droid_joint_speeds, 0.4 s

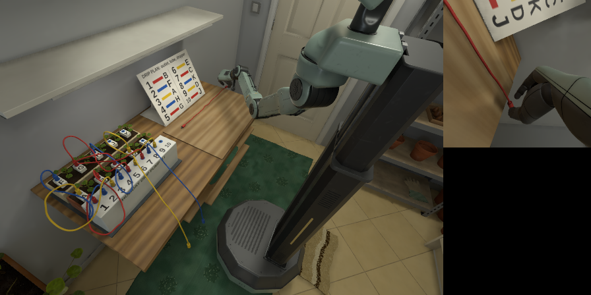R joints 49 40 60 17 -49 -64, 636 -592 831, 9 -56 -83, 99 0 11, 13, tips 19 33 149, 20 79 150, 8 52 90, -13 48 80. Torso joints 569. Base. Camera 80 674 1613, 27 -64 -72, -88 -46 9

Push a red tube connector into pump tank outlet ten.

[-0.08, -0.09, 0.07, -0.30, 0.18, 0.06, 0.88, 0.000, 0.000, 0.000, 0.000, 0.000, 0.000, 0.000, 0.000, 0.000, 0.000, 0.000, 0.000, 0.000, 0.000, 0.000, 0.000]
